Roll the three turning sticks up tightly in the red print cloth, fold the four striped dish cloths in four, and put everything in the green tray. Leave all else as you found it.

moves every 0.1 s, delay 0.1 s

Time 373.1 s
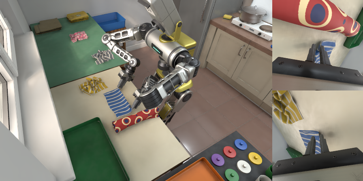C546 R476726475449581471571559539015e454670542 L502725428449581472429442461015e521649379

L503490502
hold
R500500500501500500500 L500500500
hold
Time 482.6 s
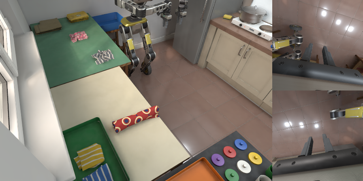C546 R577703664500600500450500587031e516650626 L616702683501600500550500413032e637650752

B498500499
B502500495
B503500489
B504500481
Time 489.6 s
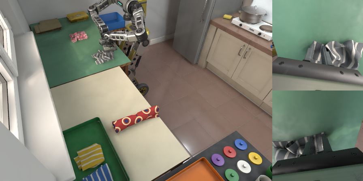C546 R438732602500600500582500557023e406665666 L450732573500600500407500463020e515660544

R497502499500501500496 L498502499500500500497
R497502499 L498502499
R497502499501500500496 L498502499500500500497
R497502498
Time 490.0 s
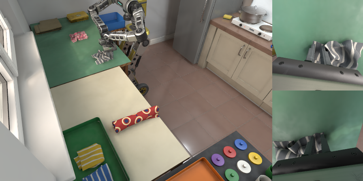C546 R437732601500600500582500557015e406665665 L450732573499600500407499463015e514661544

R497502498500500500496 L498502499500500500497
R497502498 L498502499
R497502499500500500494 L498502499500500500494
R497502499500500500494 L498502498500500500494
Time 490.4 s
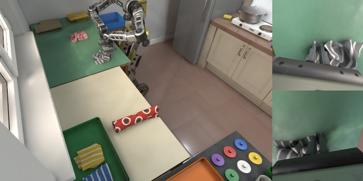C546 R436732600500600500582500557002e406665665 L449732572499600500407499463003e514661544

R497502498 L498502498500500500495
L498502499
R498502499 L498502499
hold
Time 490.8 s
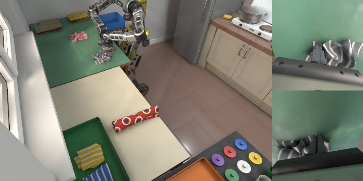C546 R435732600500600500582500557002e406665665 L448732572499600500407499463000e513661544

hold
hold
L502502500
L504502501
L507502502
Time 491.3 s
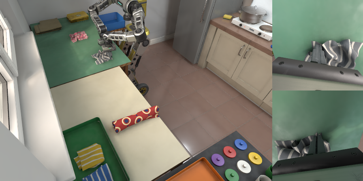C546 R435732600500600500582500557002e406665665 L448732572499600500407499463000e513661544

L510502503
L511502503
L511502503
L511502503
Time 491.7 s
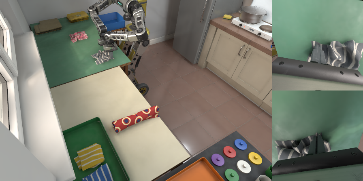C546 R435732600500600500582500557002e406665665 L452732573499600500407499463000e517660544

L511502503
L510502503
L509502502
L507502502
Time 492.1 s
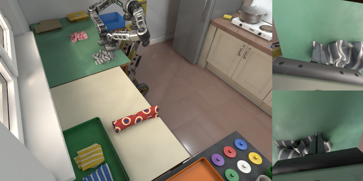C546 R435732600500600500582500557002e406665665 L456732574499600500407499463000e520659544

L504502501500500499520
L503499500
L501495500501500499525
L499491499
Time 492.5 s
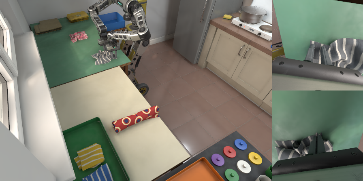C546 R435732600500600500582500557002e406665665 L457731574500600500407500463034e520659544

L497489498500501500500
L498492498
L499497500500500500500
L499500500
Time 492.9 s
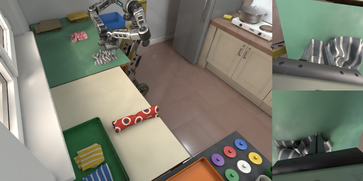C546 R435732600500600500582500557002e406665665 L456728574500600500407500463034e520658544

hold
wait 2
L500505497500496500500
L500510495500493500500
L501511497500494500500
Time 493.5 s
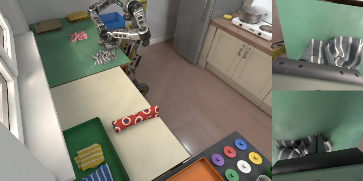C546 R435732600500600500582500557002e406665665 L456729573500600500408500460034e520658544

L500508499
L499505499500500500500
L500503500500500500495
L501502500
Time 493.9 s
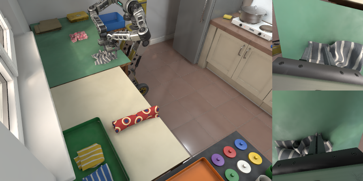C546 R435732600500600500582500557002e406665665 L456732573500600500410500457034e520659544

L501502499500500500492
hold
L502502498500500499497
hold
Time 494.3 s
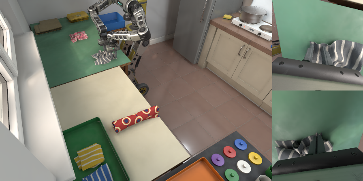C546 R435732600500600500582500557002e406665665 L456732573499600500410500457021e520659544

L502502498500500500497
hold
L501502498500500500496
hold
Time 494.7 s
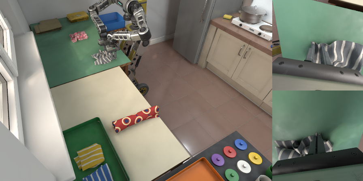C546 R435732600500600500582500557002e406665665 L456732572499600500410499456014e521658545

L502502498500500499497
hold
L502502498500501499494
L502502498500501500494
